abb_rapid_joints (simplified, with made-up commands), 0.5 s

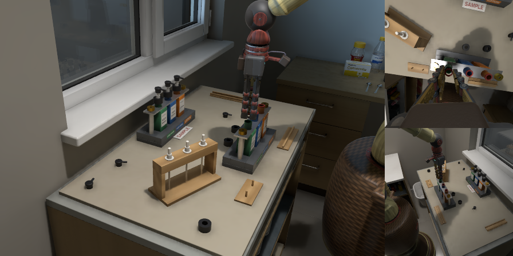R joints -37 -4 23 109 -1 51 3, 391 271 191, 0 -1 -100, 57 -82 1, 22. Torso joints 167. Base. Camera -242 1075 655, 66 -59 -47, -66 -75 3
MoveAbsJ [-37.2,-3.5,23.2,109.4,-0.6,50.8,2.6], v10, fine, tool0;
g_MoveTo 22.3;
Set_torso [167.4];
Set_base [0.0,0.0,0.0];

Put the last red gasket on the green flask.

MoveAbsJ [-36.9,-3.2,24.3,110.2,-0.1,48.0,2.0], v40, fine, tool0;
g_MoveTo 20.5;
